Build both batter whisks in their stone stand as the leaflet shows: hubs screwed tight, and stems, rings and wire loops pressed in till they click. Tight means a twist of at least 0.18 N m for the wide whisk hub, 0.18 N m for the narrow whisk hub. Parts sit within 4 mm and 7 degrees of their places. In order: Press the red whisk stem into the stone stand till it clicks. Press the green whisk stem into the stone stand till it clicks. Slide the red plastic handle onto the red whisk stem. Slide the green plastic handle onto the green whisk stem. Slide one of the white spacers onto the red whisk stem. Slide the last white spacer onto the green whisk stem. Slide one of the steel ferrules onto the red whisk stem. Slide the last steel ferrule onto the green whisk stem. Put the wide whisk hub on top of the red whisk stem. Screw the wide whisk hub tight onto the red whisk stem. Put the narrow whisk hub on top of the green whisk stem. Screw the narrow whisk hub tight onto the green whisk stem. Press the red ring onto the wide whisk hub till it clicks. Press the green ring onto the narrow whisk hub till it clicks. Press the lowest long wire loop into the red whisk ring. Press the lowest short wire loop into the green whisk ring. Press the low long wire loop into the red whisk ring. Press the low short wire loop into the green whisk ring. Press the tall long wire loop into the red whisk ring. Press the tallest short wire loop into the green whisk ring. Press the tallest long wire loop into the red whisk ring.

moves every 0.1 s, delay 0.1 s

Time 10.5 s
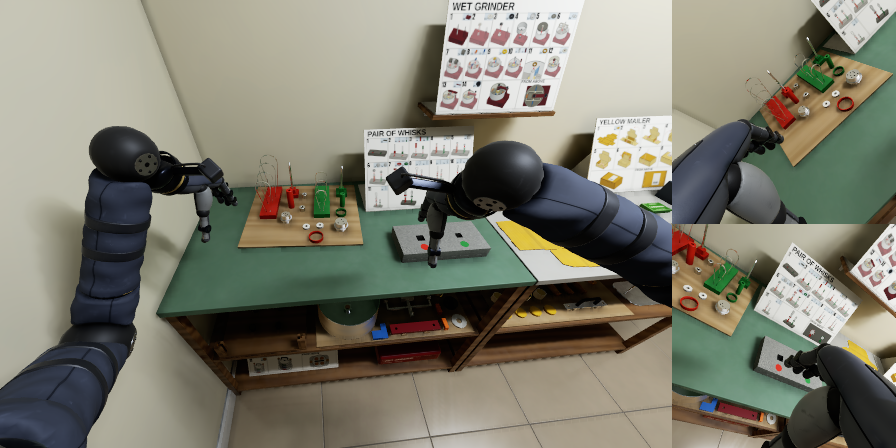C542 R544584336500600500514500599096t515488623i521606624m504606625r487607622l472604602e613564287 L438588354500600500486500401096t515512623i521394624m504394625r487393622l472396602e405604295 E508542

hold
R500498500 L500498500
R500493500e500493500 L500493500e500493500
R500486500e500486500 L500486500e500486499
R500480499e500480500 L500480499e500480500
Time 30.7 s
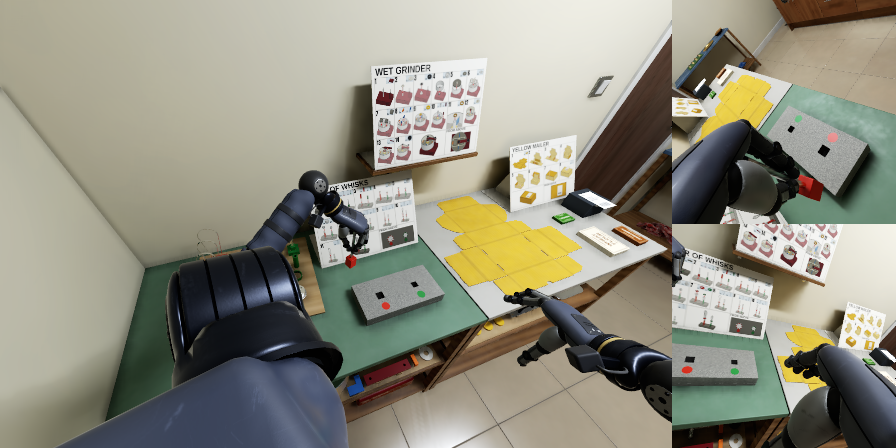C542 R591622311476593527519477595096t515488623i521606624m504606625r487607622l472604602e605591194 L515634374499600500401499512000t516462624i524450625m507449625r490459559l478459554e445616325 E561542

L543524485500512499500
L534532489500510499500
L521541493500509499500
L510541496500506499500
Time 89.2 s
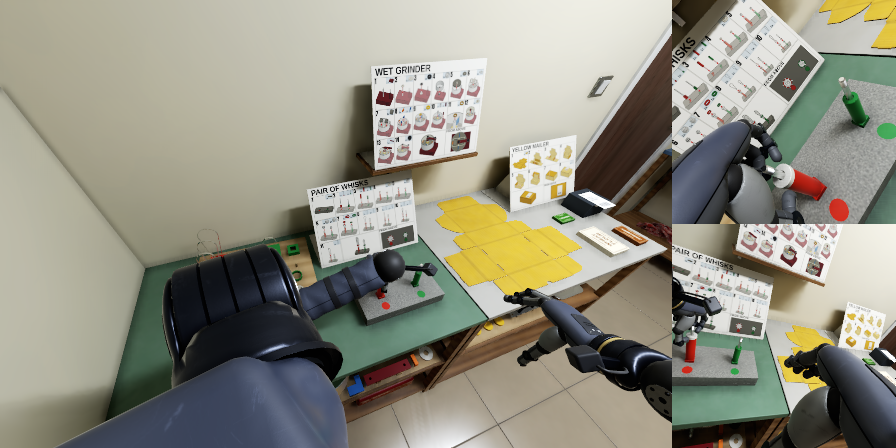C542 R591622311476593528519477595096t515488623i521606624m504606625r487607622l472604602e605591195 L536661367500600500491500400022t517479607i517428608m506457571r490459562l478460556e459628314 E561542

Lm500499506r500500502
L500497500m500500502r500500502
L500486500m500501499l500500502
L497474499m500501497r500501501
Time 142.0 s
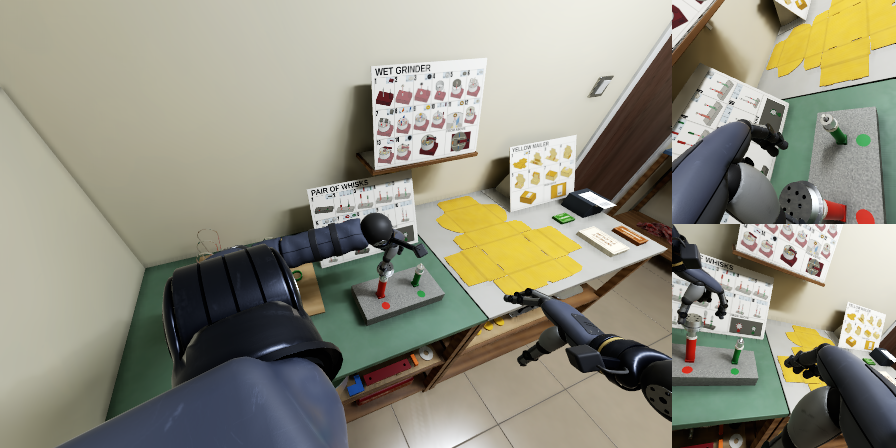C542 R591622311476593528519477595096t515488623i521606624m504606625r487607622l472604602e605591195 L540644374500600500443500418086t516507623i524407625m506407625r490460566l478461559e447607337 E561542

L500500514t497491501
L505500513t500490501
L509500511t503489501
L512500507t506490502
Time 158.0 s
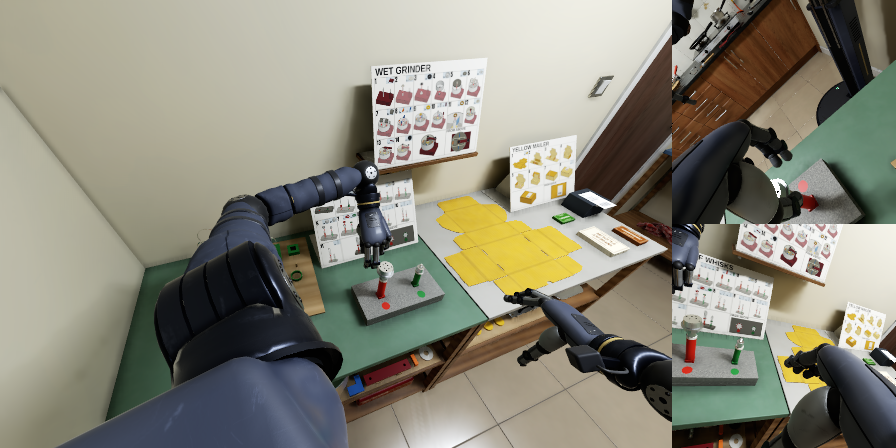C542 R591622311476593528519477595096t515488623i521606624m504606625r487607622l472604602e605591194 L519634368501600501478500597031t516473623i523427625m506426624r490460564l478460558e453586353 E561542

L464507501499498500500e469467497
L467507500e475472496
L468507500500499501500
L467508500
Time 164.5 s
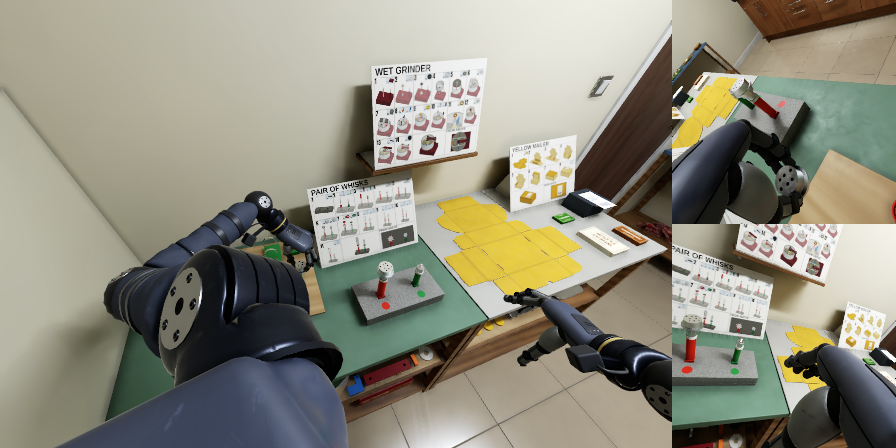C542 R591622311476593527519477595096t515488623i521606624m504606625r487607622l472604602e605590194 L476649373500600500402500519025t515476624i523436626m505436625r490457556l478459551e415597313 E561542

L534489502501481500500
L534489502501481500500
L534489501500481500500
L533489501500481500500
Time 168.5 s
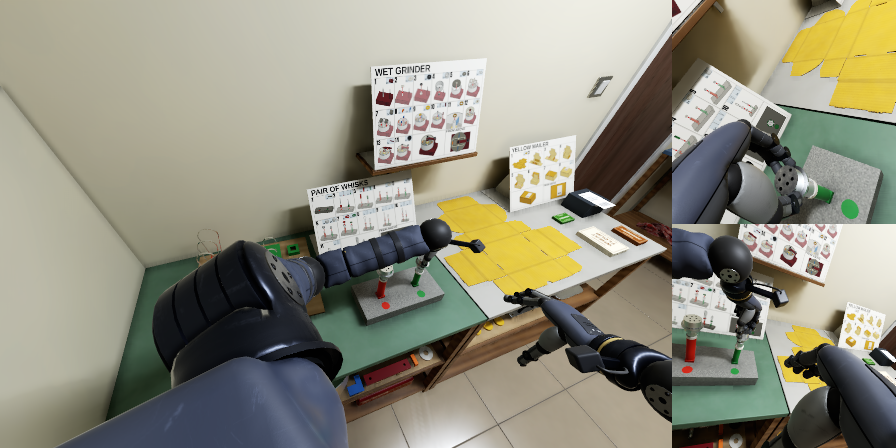C542 R591622311476593528519477595096t515488623i521606624m504606625r487607622l472604602e605591195 L568649379500600500464500407025t515476624i523437626m505437624r490457556l478459551e481615337 E561542

L500501500500521499500
hold
hold
hold
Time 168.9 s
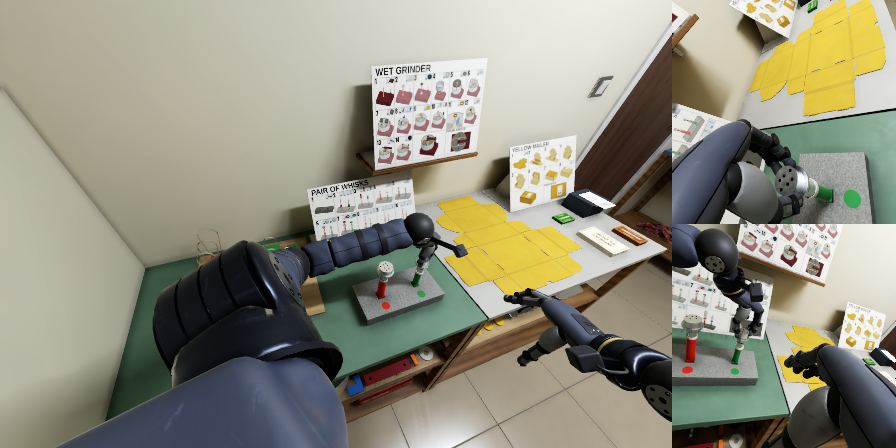C542 R591622311476593528519477595096t515488623i521606624m504606625r487607622l472604602e605591195 L568649379501600501437501422025t515477624i523437626m505437624r490457556l478459551e474612340 E561542

L500501501500494500500t500486497i499507498m501505498
L501501501500487500500t500495499i500502499m500502499
L501501502500485501500t500501500i500499500m500499500
L502501503499485501500t501502500i500497500m499498500
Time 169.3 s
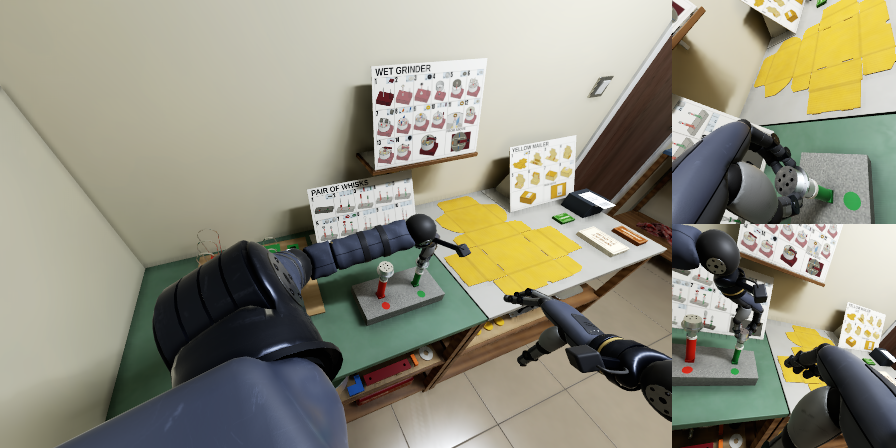C542 R591622311476593528519477595096t515488623i521606624m504606625r487607622l472604602e605591195 L568649379501600500445501417025t514477624i524437625m506436624r490457556l478459551e476613339 E561542

L501500503500484500500t502502500i500496500m500496500
L501499503500484500500t502502500i500495500m500495500
L501499504500484500500t501510500i500485500m500485501r500502504l500500503
L500499504500485500500t501519499i500478500m500479501r500501503l500501503e513501498
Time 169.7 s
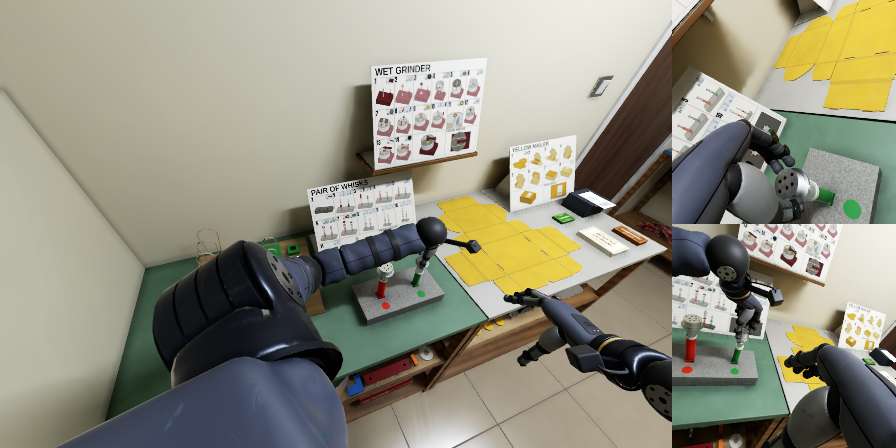C542 R591622311476593528519477595096t515488623i521606624m504606625r487607622l472604602e605590194 L568649380500600500465500406034t515482624i524433625m505433624r490457556l478459551e482616336 E561542

L500499504500485500500t501525499i500477500m501477501r500502507l501502506
L499499504501485501500t500513500r500500504l500501503
L499499504500485500500t499501500r500500504l500500503
L498500504500485500500r500500502l500500502
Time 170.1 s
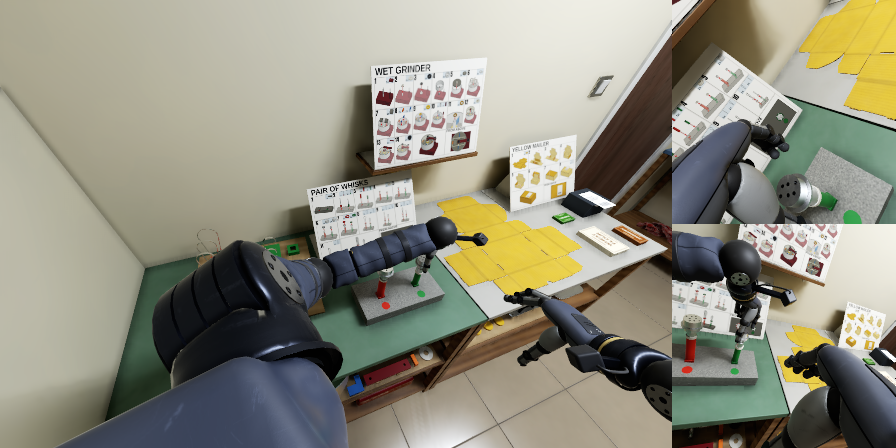C542 R591622311476593527519477595096t515488623i521606624m504606625r487607622l472604602e605590194 L568649381500600500487500401082t516505624i524408626m506409626r490459562l478460556e488616335 E561542

L497500504500485500500r500500502
L496499504500486500500r500500502
L493499506500491501500r500500502l501500501
L490500508r500501501
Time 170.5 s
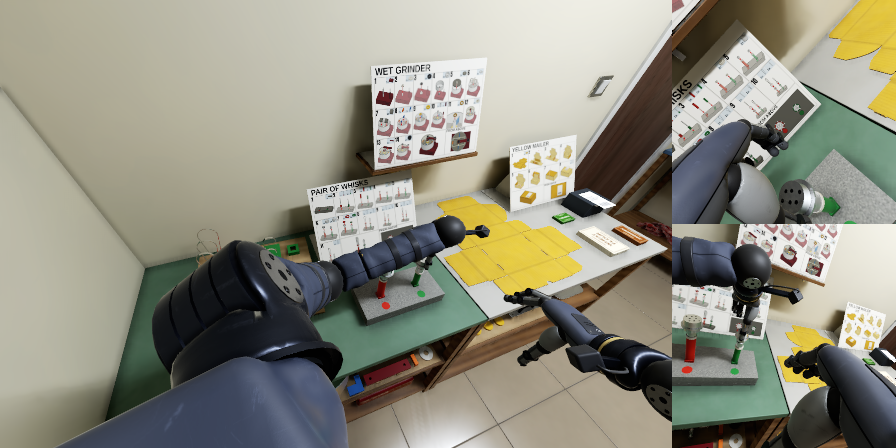C542 R591622311476593528519477595096t515488623i521606624m504606625r487607622l472604602e605590195 L567649383501600500510500401078t515500624i524407626m506407626r490459565l478460558e493617333 E561542

L490500510r500501501
L493500512l500501501
L496500513t500494501
L499500513t501491501
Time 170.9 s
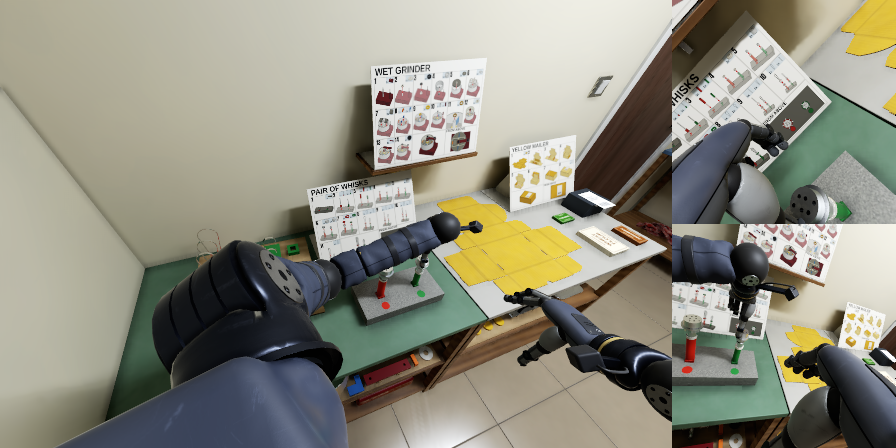C542 R591622311476593528519477595096t515488623i521606624m504606625r487607622l472604602e605590195 L563649387500600500513500401084t514506623i524407626m506407626r490460566l479461559e492616335 E561542

L502500513t504490502
L505499512t508489502
L509499509t511489502
L512500505t513492502
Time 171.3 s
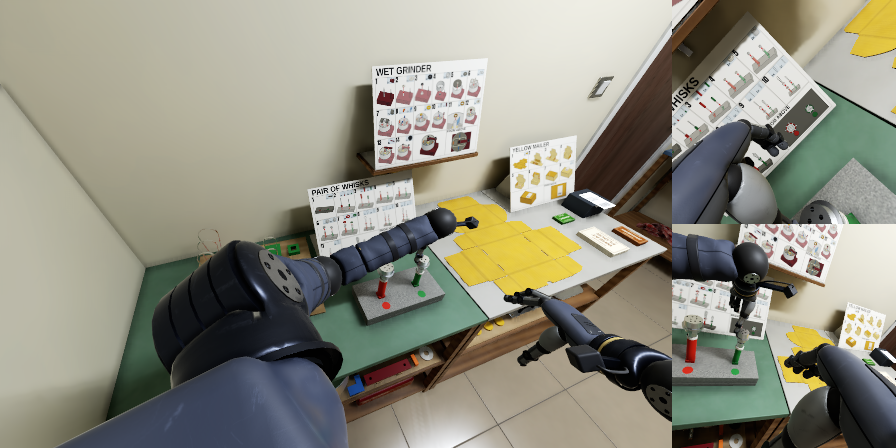C542 R591622311476593528519477595096t515488623i521606624m504606625r487607622l472604602e606590195 L563649391499600500512500401079t506501623i524407626m506407626r490460566l479461560e493615336 E561542

L513501500t514497501
L514501496t514502501
R501500499 L512501493t510507500
L508501492t505510499
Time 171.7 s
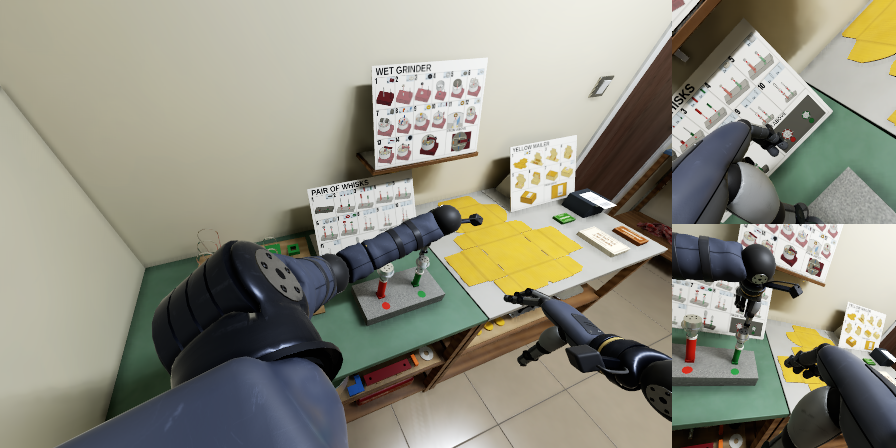C542 R591622310476593527519477595096t515488623i521606624m504606625r487607622l472604602e605590194 L567649393500600500513500401067t518488625i524407626m506407626r490460566l479461560e497613336 E561542

L503500491t500509499
L500500491t496507499
L498500491t494505500
L497500492t493504500
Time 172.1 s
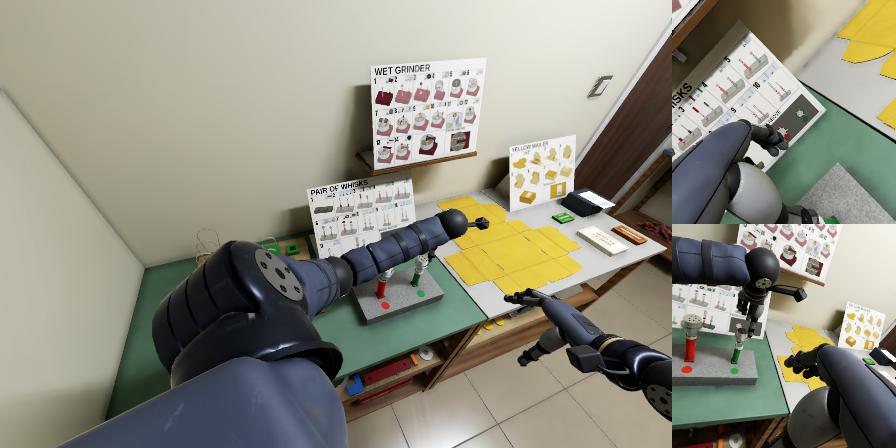C542 R591622310476593528519477595096t515488623i521606624m504606625r487607622l472604602e605590194 L569649389500600500513500401077t523498625i524407626m506407626r490460566l479461560e498614334 E561542

L494500494t492502500
L491500495t492500499e489501502
L490500499t492498499
L490500503t493496500
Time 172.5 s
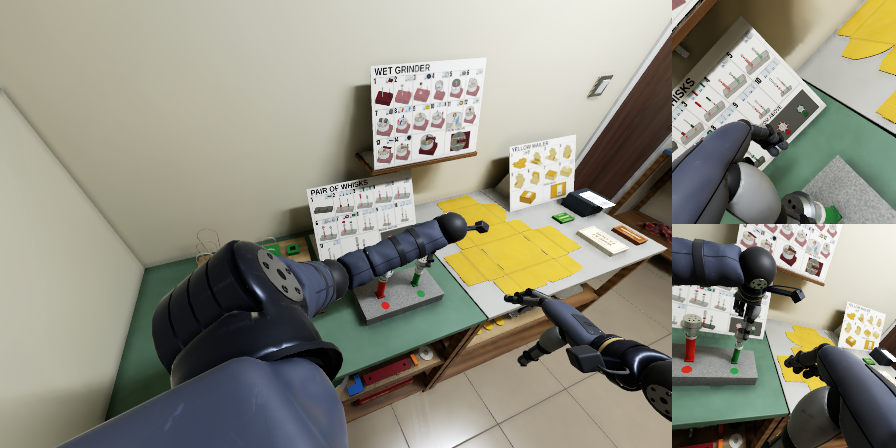C542 R591622311476593528519477595096t515488623i521606624m504606625r487607622l472604602e605590195 L567649386500600500513500401082t519504624i524407626m506407626r490460566l479461560e495615334 E561542

L491500506t494494500
L492500508t495493501
L495500511t497491501
L497499513t501491501
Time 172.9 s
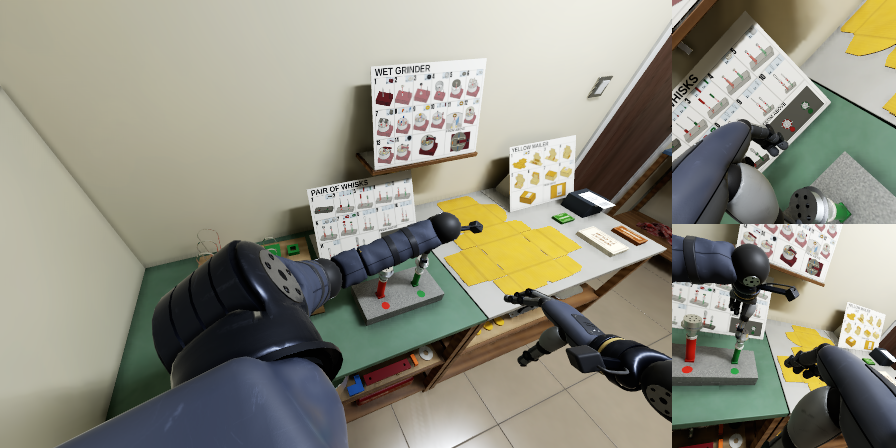C542 R591622311476593528519477595096t515488623i521606624m504606625r487607622l472604602e605591195 L564649387500600500513500401083t510505623i524407626m506407626r490460566l479461560e492616335 E561542

L501499512t504490501
L505499510t507490502
L509499508t510492502
L511499505t511495502
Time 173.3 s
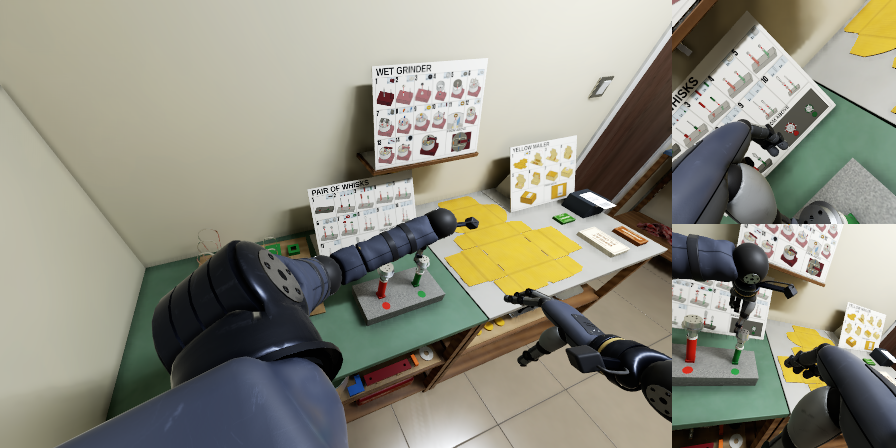C542 R591622310476593528519477595096t515488623i521606624m504606625r487607622l472604602e606591194 L563649391499600500512500401076t506498623i524407626m506407626r490460566l479461560e493614336 E561542

L513500501t512500501
L513501498t513504501
L512501494t512509500
L509501491t508512499
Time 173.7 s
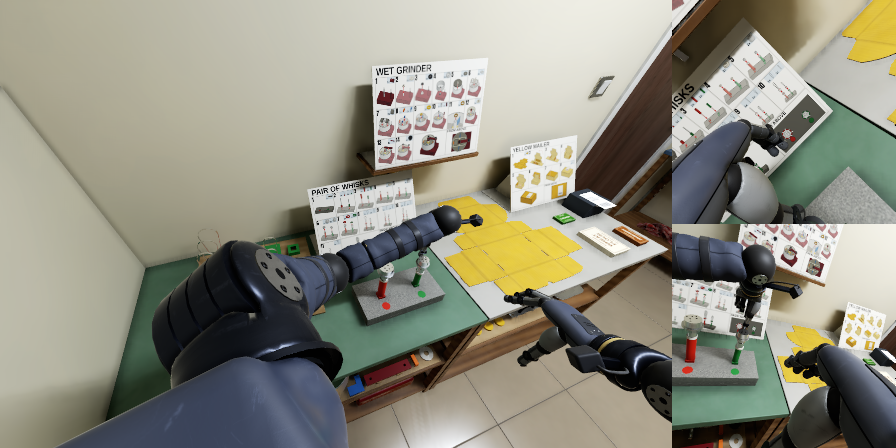C542 R591622310476593527519477595096t515488623i521606624m504606625r487607622l472604602e605590194 L567649393500600500512500401066t514488625i524407626m506407626r490460566l479461560e497613336 E561542

L505501490t504513499
L501500490t499512499
L498499491t496507499
L496499493t494504499
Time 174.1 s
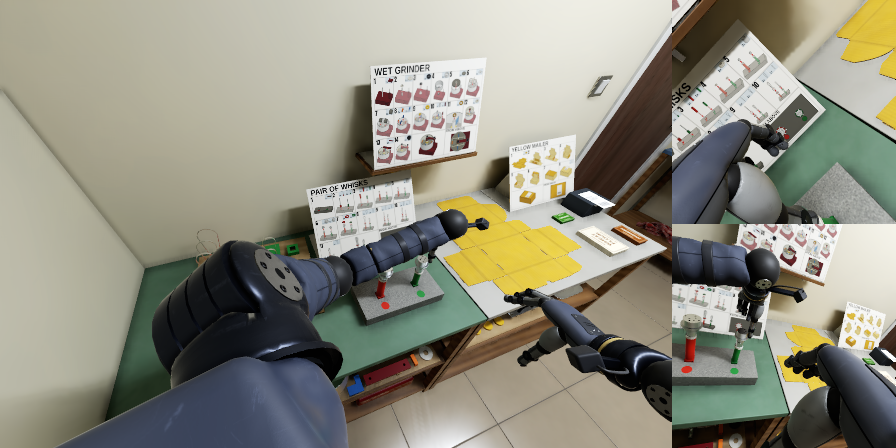C542 R591622311476593528519477595096t515488623i521606624m504606625r487607622l472604602e605591195 L569649389500600500513500401079t523500624i524407626m506407626r490460566l479461560e498614335 E561542

L494500495t494500500
L492501496t494499500
L491500498t494497500
L490499501t494495501
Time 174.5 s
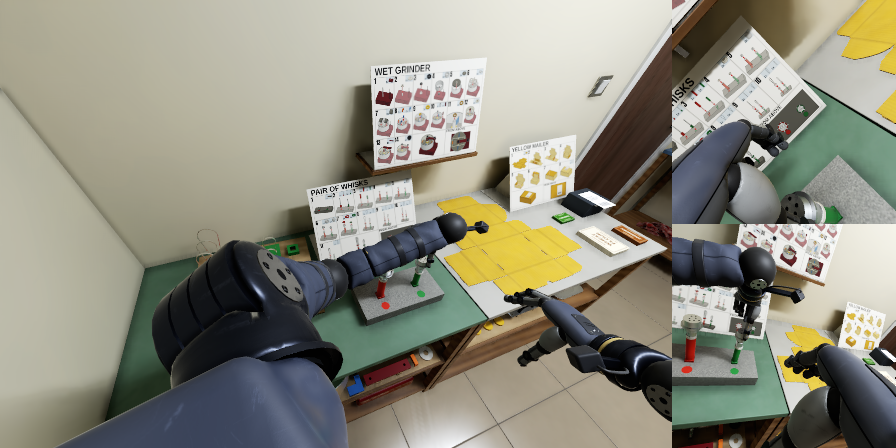C542 R591622310476593528519477595096t515488623i521606624m504606625r487607622l472604602e605590194 L567649386500600500513500401084t519505624i524407626m506407626r490460566l479461560e495616334 E561542

L490500505t494494501
R499500501 L492500509t494492501
L495500511t496489501
L498500512t499488501
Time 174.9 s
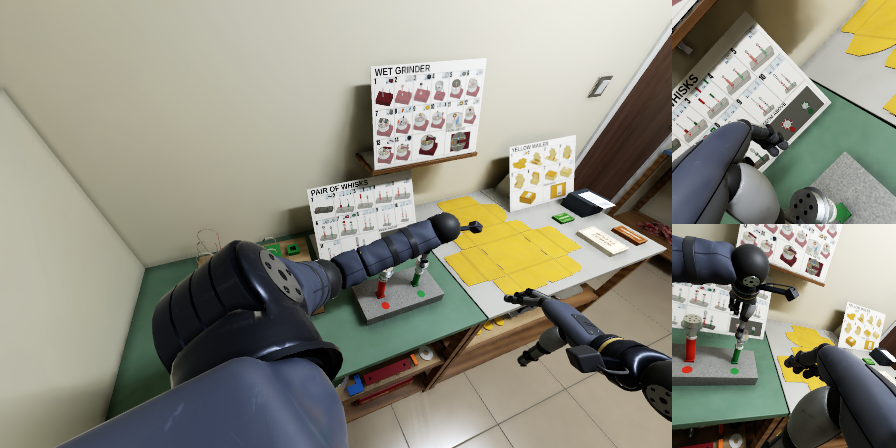C542 R591622311476593528519477595096t515488623i521606624m504606625r487607622l472604602e605591195 L564649387500600500513500401086t513508623i524407626m506407626r490460566l479461560e492616335 E561542

L502500512t503487502
L505500510t507489502
L509500508t510491502
L510500505t511495501
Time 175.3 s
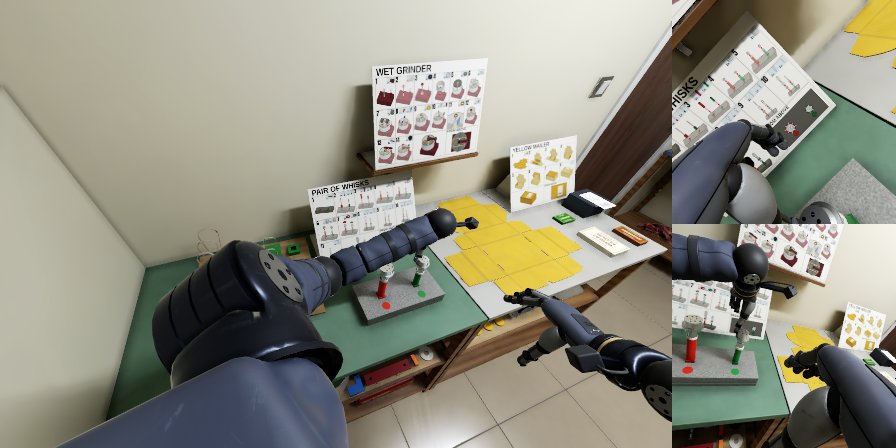C542 R591622311476593528519477595096t515488623i521606624m504606625r487607622l472604602e606591195 L563649391500600500512500401075t506497624i524407626m506407626r490460566l479461560e493615335 E561542

L509500501t512500501
R501500499 Lt511504500
Lt509508500
L501500498t507510500
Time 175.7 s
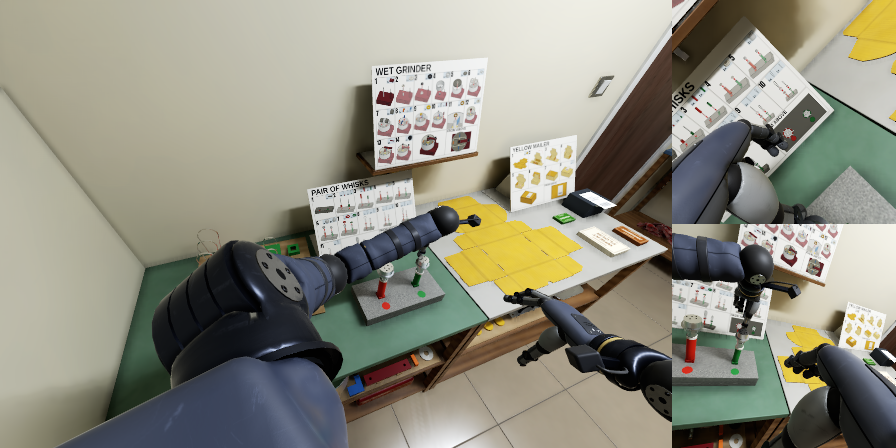C542 R591622310476593527519477595096t515488623i521606624m504606625r487607622l472604602e605591194 L565649393500600500512500401067t515489625i524407626m506407626r490460566l479461560e495614336 E561542

Lt504513499
Lt502514499
Lt500515498
Lt499516498
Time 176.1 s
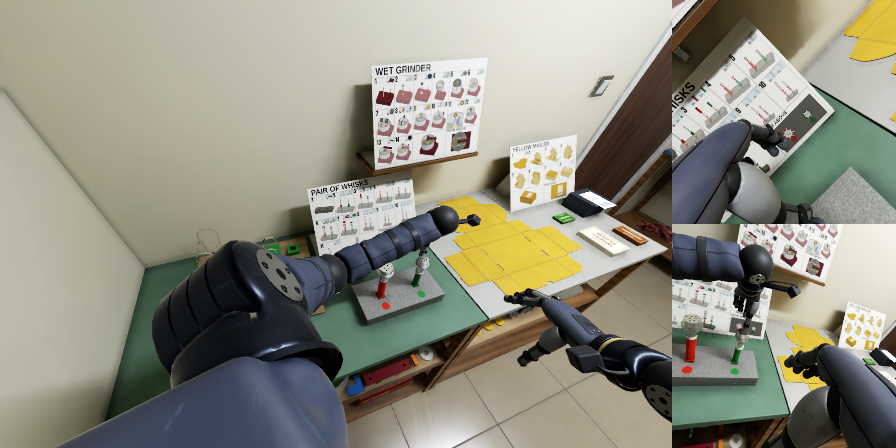C542 R591622310476593527519477595096t515488623i521606624m504606625r487607622l472604602e605590194 L565649393500600500513500401069t520491625i524407626m506407626r490460566l479461560e495614335 E561542

L505500495t498517498
L508501494t497518498
L510501492t497519497
L510500490t497520496
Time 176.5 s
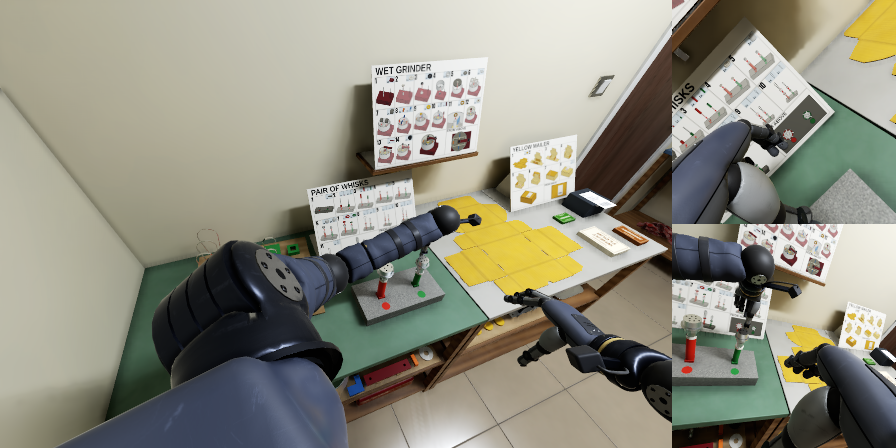C542 R591622310476593527519477595096t515488623i521606624m504606625r487607622l472604602e605590194 L566649393500600500513500401071t518493625i524407626m506407626r490460566l479461560e496613335 E561542

L508501487t496521496
L504500486t493520496
L499500487
R498499500 L496500490t493503498
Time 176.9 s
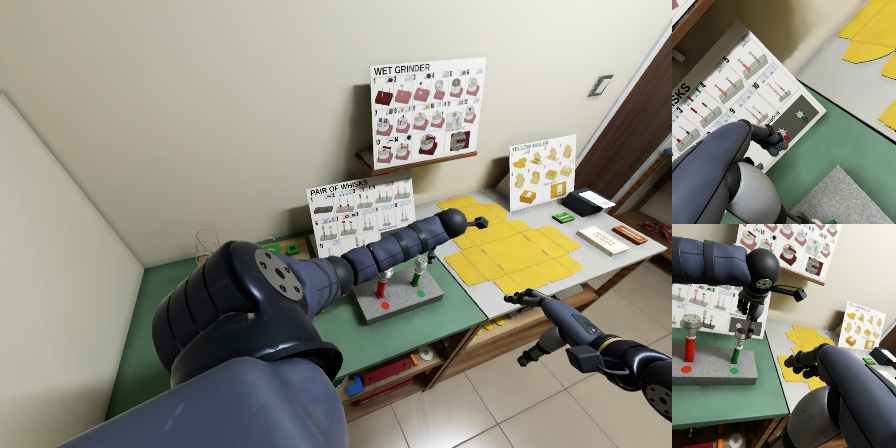C542 R590622310476593527519477595096t515488623i521606624m504606625r487607622l472604602e605590194 L569649390500600500513500401089t518511623i524407626m506407626r490460566l479461560e498614334 E561542

L495500493t498491502
L494501496t501487503
L493500498t502487503e490500503
L491499500t502490502
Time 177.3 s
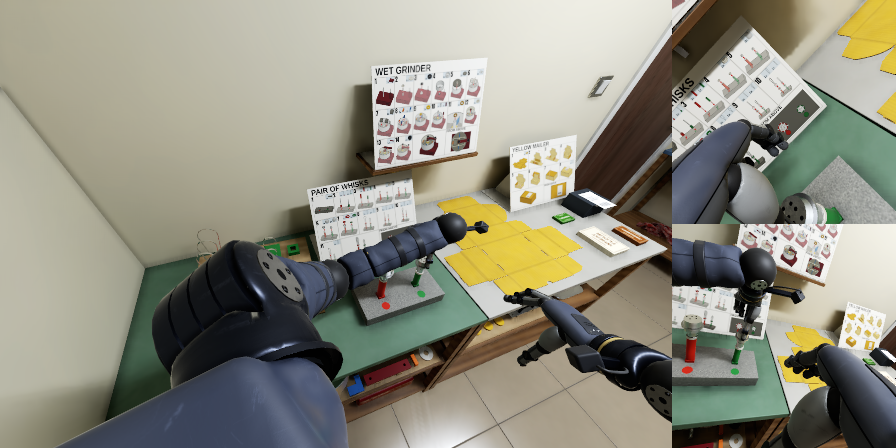C542 R591622310476593527519477595096t515488623i521606624m504606625r487607622l472604602e605591194 L567650387500600500513500401087t514509623i524407626m506407626r490460566l479461560e496616333 E561542

L490500504t500490502
L491501507t498489501
L493500510t498487501
L496500513t498485502
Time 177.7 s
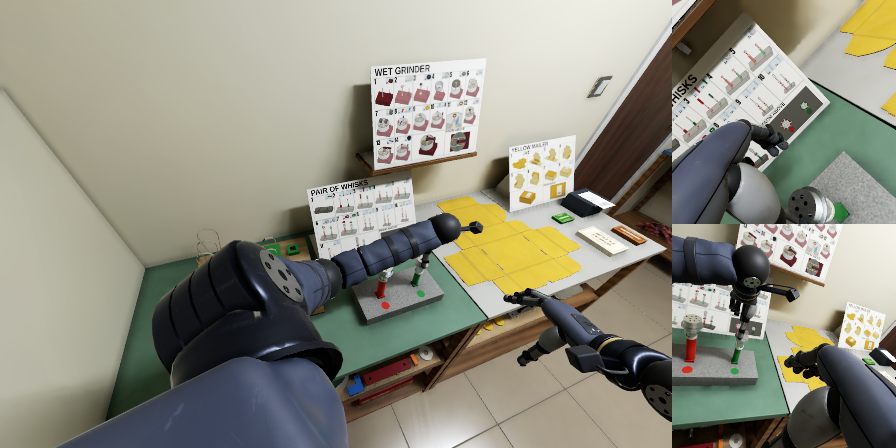C542 R590622311476593528519477595096t515488623i521606624m504606625r487607622l472604602e605591195 L564650387500600500512500401086t516507623i524407626m506407626r490460566l479461560e492616335 E561542

L499500515t502485502
L504500513t507486502
L508500510t509489501
L511500505t510496501
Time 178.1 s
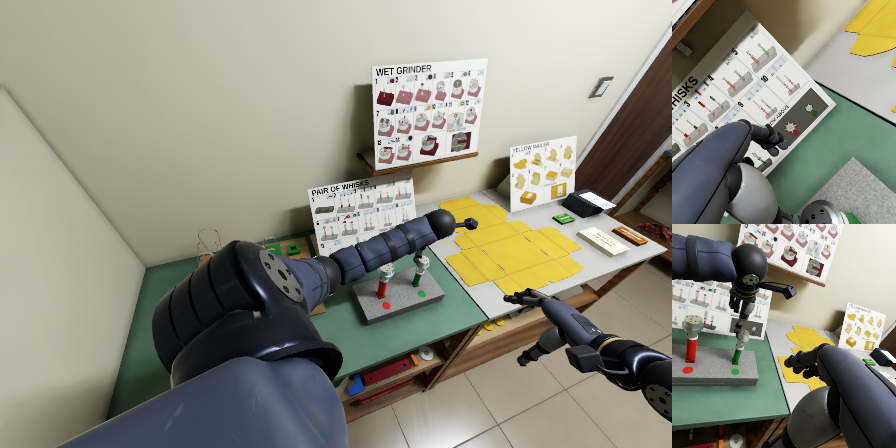C542 R591622311476593528519477595096t515488623i521606624m504606625r487607622l472604602e606591195 L563650391500600500512500401073t508494624i524407626m506407626r490460566l479461560e492615336 E561542

L512500501t508502500
L511499498t506506500
L510500496t504509500
L508500494t502511499
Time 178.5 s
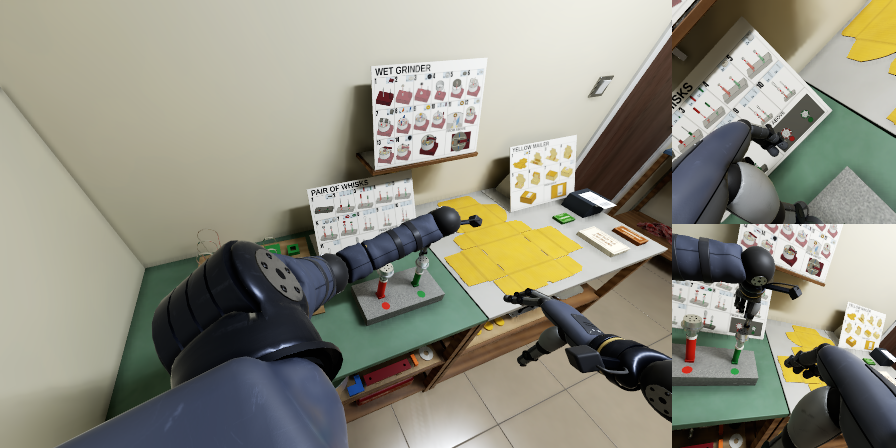C542 R591622311476593527519477595096t515488623i521606624m504606625r487607622l472604602e605591194 L567650393500600500512500401066t518487625i524407626m506407626r490460566l479461560e496613336 E561542

L506500492t500513499
L503500489t498514499
L500500488t496514499
L496501489t493512498
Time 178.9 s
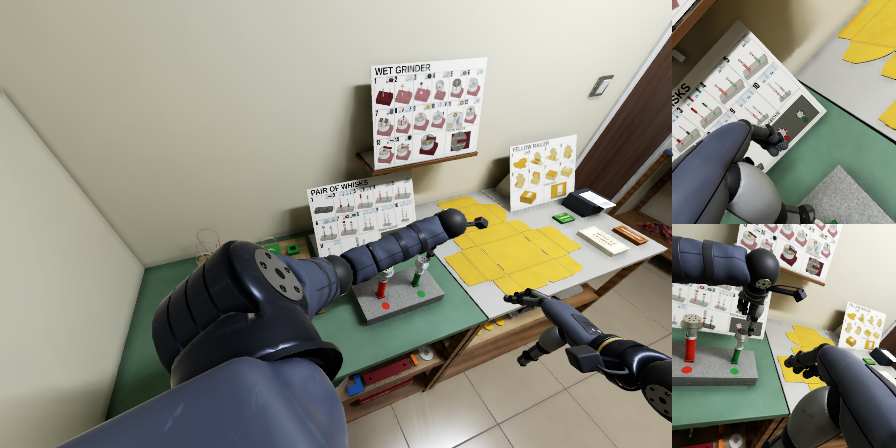C542 R590622310476593527519477595096t515488623i521606624m504606625r487607622l472604602e605590194 L569649390500600500513500401072t522494625i524407626m506407626r490460566l479461560e498614334 E561542

L494500493t492508498
L492500496t492503499
L491500498t494499500
L491500501t495496501
